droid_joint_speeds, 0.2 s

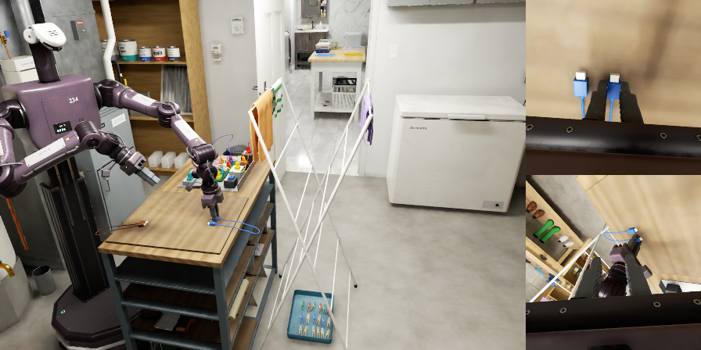R joints 60 22 -57 101 -70 -41 50, 551 61 255, 51 44 -74, -85 12 -51, 29. L joints 75 22 -100 39 -66 0 -46, 630 268 23, 7 4 -100, -43 90 0, 15. Torso joints 808. Base. Camera 1638 -641 848, -57 70 -43, 78 62 -4

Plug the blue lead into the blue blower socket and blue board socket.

[0.00, 0.00, 0.00, 0.00, 0.00, 0.00, 0.00, 0.74, 0.16, 0.18, 0.11, 0.36, -0.21, -0.12, 0.23, 1.00, 0.000, 0.000, 0.000, 0.00]
